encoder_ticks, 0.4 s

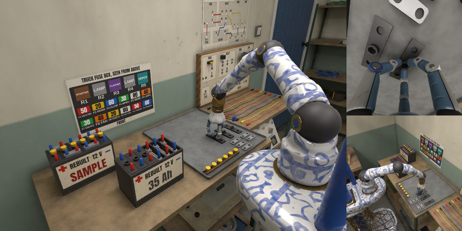R joints 39 63 27 84 -36 41 -88, 555 -192 25, 1 1 -100, -1 100 1, 15, tips 0 -15 146, 14 8 145, -14 8 146. Torso joints 592. Base. Camera -104 615 666, 71 -55 -45, -63 -77 -4
2491,2762,2352,3006,1638,2520,1045,15,0,-15,146,14,8,145,-14,8,146,592,0,0,2048

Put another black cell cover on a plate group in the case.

2493,2750,2354,3011,1642,2528,1045,0,0,1,138,-4,-2,134,4,-3,135,592,0,0,2048
